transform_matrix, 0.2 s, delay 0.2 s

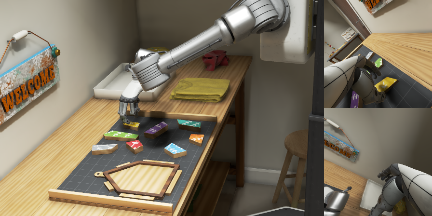R 587 61 500, 0 0 -100, 100 0 0, 104, tips 9 -10 133, 25 112 135, 7 113 135, -11 113 131. L 597 251 57, 0 0 -100, -7 -100 0, 46, tips 13 -19 134, 26 -82 135, 7 -82 135, -11 -44 72. Camera -434 1804 890, 46 -80 -40, -88 -47 -6
right matrix: 0.000 1.000 -0.002 0.587 1.000 0.000 -0.002 0.061 -0.002 -0.002 -1.000 0.500; gripper: 0.104; thumb: 0.009 -0.010 0.133; index: 0.025 0.112 0.135; middle: 0.007 0.113 0.135; ring: -0.011 0.113 0.131
left matrix: 0.997 -0.074 -0.005 0.597 -0.074 -0.997 -0.002 0.251 -0.005 0.002 -1.000 0.057; gripper: 0.046; thumb: 0.013 -0.019 0.134; index: 0.026 -0.082 0.135; middle: 0.007 -0.082 0.135; ring: -0.011 -0.044 0.072

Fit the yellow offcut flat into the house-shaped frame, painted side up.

right matrix: 0.000 1.000 -0.001 0.587 1.000 0.000 -0.002 0.061 -0.002 -0.001 -1.000 0.500
left matrix: 0.997 -0.074 0.003 0.596 -0.074 -0.997 0.005 0.252 0.003 -0.006 -1.000 0.038; thumb: 0.013 -0.020 0.134; middle: 0.006 -0.081 0.135; ring: -0.011 -0.044 0.071
